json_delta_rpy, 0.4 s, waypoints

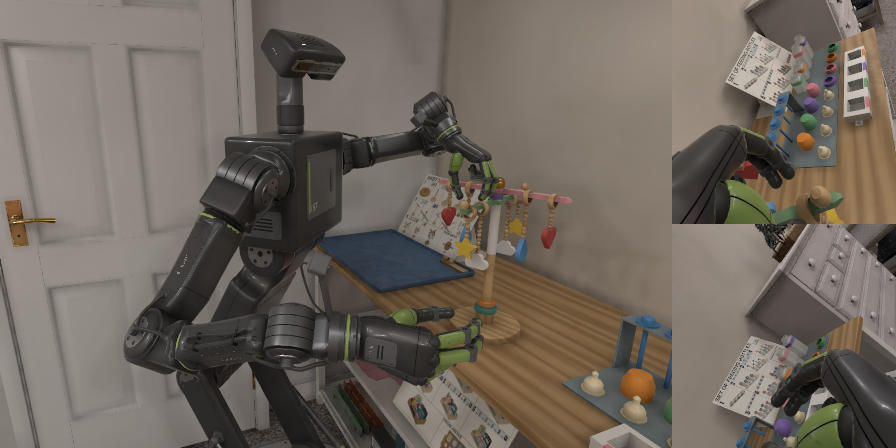R 461 -372 1100, 57 82 0, 82 -57 -8, 30, tips 15 24 125, 24 69 126, 6 69 125, -10 40 66, -22 39 59. L 423 94 1181, 7 -9 -99, -96 25 -9, 35, tips 16 -24 123, 23 -74 125, 6 -74 124, -10 -40 65, -21 -39 58. Base. Camera 510 -932 1383, -36 89 -27, 93 37 0

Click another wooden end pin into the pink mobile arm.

{"right": {"position": {"x": -0.1, "y": -0.4, "z": -0.1}, "rotation": {"roll": 0.0, "pitch": -0.1, "yaw": 0.0}, "grip": 0.32, "thumb": {"thumb_x": 0.2, "thumb_y": 0.1, "thumb_z": 0.0}, "index": {"index_x": -0.1, "index_y": 0.7, "index_z": -0.1}, "middle": {"middle_x": -0.1, "middle_y": -0.5, "middle_z": -0.1}, "ring": {"ring_x": -0.1, "ring_y": 0.1, "ring_z": -0.6}, "little": {"little_x": 0.2, "little_y": 0.0, "little_z": 0.1}}, "left": {"position": {"x": -10.7, "y": -36.6, "z": 106.4}, "rotation": {"roll": -5.9, "pitch": -7.4, "yaw": -7.5}, "grip": 0.46, "thumb": {"thumb_x": -0.3, "thumb_y": 6.0, "thumb_z": 0.3}, "index": {"index_x": 0.3, "index_y": -2.6, "index_z": 0.0}, "middle": {"middle_x": 0.0, "middle_y": -2.4, "middle_z": 0.3}, "ring": {"ring_x": 0.0, "ring_y": 0.0, "ring_z": 1.8}, "little": {"little_x": 0.1, "little_y": 0.0, "little_z": 1.7}}}
